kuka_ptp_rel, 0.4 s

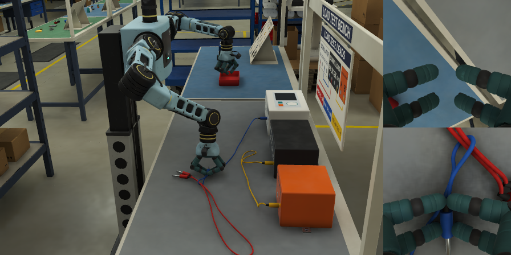R joints 37 86 -77 118 -125 66 47, 312 -420 -3, -2 -22 -98, -100 7 0, 0, tips 19 -9 106, 19 7 106, -19 12 107, -19 -13 107. L joints 108 96 -118 121 -97 82 -103, 355 403 140, 0 0 -100, -63 -77 0, 16, tips 19 16 109, 19 -16 109, -19 -16 109, -19 16 109. Torso joints 811. Base. Camera 431 -1755 776, -12 91 -40, 99 11 -4

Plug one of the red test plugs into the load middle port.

R: PTP_REL {A1 0.36, A2 7.17, A3 0.87, A4 3.03, A5 2.53, A6 -3.15, A7 -10.41}
R: GRIP(2.2)
R: SET_thumb({thumb_x 0.0, thumb_y -2.6, thumb_z 3.2})
R: SET_index({index_x 0.0, index_y 4.3, index_z 3.4})
R: SET_middle({middle_x 0.0, middle_y 4.0, middle_z 3.5})
R: SET_ring({ring_x 0.0, ring_y -4.3, ring_z 3.7})
